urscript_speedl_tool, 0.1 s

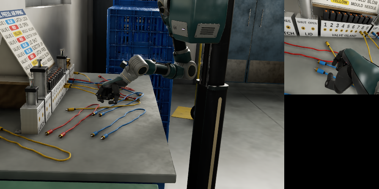R -135 451 1356, -17 91 -39, -90 1 43, 12, tips 17 28 106, 17 66 107, 6 43 74, -10 40 66, -21 39 59. Base. Camera 492, 1 28 96, 100 -5 0

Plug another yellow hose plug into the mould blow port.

speedl(in_tool([0.000, 0.000, 0.000, 0.00, 0.00, 0.00]), a=5)
rq_move(223)
set_thumb([0.000, 0.000, 0.000])
set_index([0.000, 0.000, 0.000])
set_middle([0.000, 0.000, 0.000])
set_ring([0.000, 0.000, 0.000])
set_little([0.000, 0.000, 0.000])
set_base([0.000, 0.000, 0.00])
